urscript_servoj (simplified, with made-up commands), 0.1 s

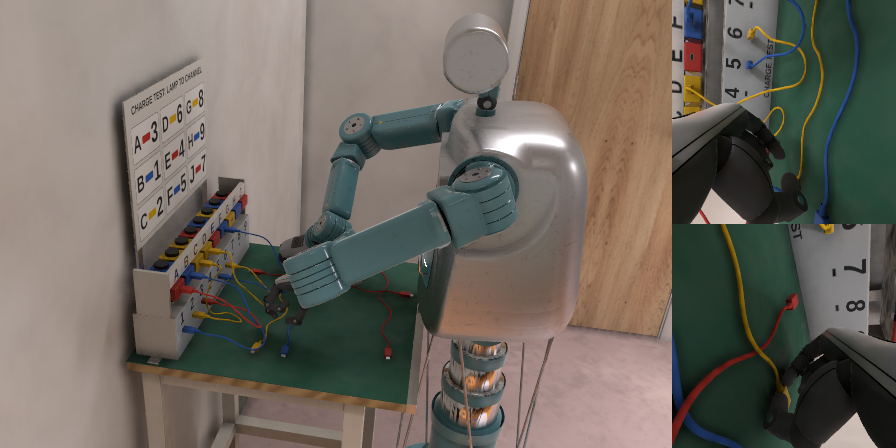R joints 81 20 -121 99 30 -94 90, 464 -192 0, -2 -57 -82, 100 -4 1, 3, tips 18 33 106, 18 59 108, 7 44 66. L joints 73 24 -110 115 13 -97 68, 437 125 36, 22 53 -82, -92 38 0, 10, tips 17 -29 106, 18 -65 108, 6 -43 74. Torso joints 318. Base. Camera 155 1277 847, 13 -89 -43, -98 -17 5
right: servoj([1.4139, 0.3486, -2.1079, 1.7365, 0.5307, -1.6457, 1.5724])
right: rq_move(247)
right: set_thumb([0.018, 0.033, 0.106])
right: set_index([0.018, 0.059, 0.108])
right: set_middle([0.007, 0.044, 0.066])
left: servoj([1.2775, 0.4163, -1.9116, 2.0007, 0.2312, -1.6953, 1.1853])
left: rq_move(228)
left: set_thumb([0.017, -0.029, 0.106])
left: set_index([0.018, -0.065, 0.108])
left: set_middle([0.006, -0.043, 0.074])
set_torso([0.318])
set_base([0.000, 0.000, 0.0000])

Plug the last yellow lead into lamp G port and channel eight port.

right: servoj([1.4147, 0.3491, -2.1072, 1.7394, 0.5347, -1.6470, 1.5695])
right: rq_move(255)
right: set_thumb([0.020, 0.050, 0.098])
right: set_index([0.022, 0.043, 0.098])
right: set_middle([0.007, 0.044, 0.064])
left: rq_move(227)
left: set_thumb([0.017, -0.029, 0.107])
left: set_index([0.018, -0.065, 0.107])
left: set_middle([0.006, -0.044, 0.074])
